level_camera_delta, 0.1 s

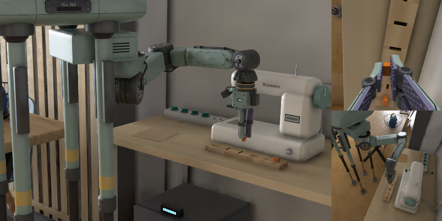R 269 492 1734, 1 100 1, 54 -1 84, 11. Base. Camera 589, 0 24 97, 100 -1 0

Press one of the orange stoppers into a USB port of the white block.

R445499539499480501489 B500500500
